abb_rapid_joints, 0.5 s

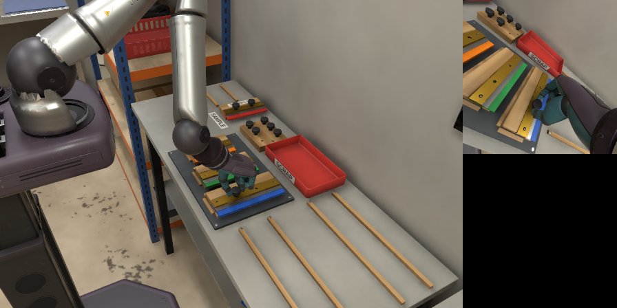R joints -11 66 -40 129 142 61 -141, 405 -116 905, 0 0 -100, 100 0 0, 11, tips 15 28 125, 15 64 125, 7 45 69, -10 42 62, -21 41 56. Torso joints 837. Base. Camera 76 -731 1552, 36 71 -61, 89 -46 0
MoveAbsJ [-10.9,66.4,-39.6,129.3,142.5,60.6,-141.0], vmax, fine, tool0;
g_MoveTo 11.1;
Set_thumb [15.1,28.2,124.6];
Set_index [15.4,63.6,125.4];
Set_middle [6.5,44.8,69.3];
Set_ring [-9.8,41.7,61.7];
Set_little [-21.2,41.0,55.7];
Set_torso [836.9];
Set_base [0.0,0.0,0.0];

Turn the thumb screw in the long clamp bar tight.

MoveAbsJ [-10.9,66.4,-39.6,129.3,142.5,60.5,-140.9], vmax, fine, tool0;
g_MoveTo 14.1;
Set_thumb [2.6,28.3,124.3];
Set_index [28.1,64.8,125.4];
Set_middle [6.5,44.8,68.5];
Set_little [-20.8,41.1,55.8];
